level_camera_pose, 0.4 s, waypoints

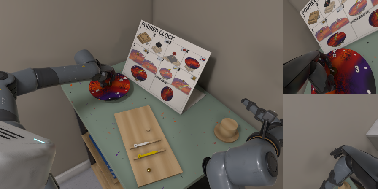R 318 430 412, 5 16 99, 97 21 -9, 96, tips 17 -13 122, 29 106 123, 6 107 125, -18 107 121. L -175 731 870, -1 100 0, -48 -1 -88, 8, tips 17 -28 107, 25 -63 109, 6 -44 70, -13 -41 62. Camera 783, -1 68 73, 100 1 0
R580608353505516599597521491096t500500500i500500500m500500500r500500500 L456683468499600500452499412008t500500500i500500500m500500500r500500500

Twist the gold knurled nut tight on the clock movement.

L457683467500600500437500422000t501491497i499510496m500500498
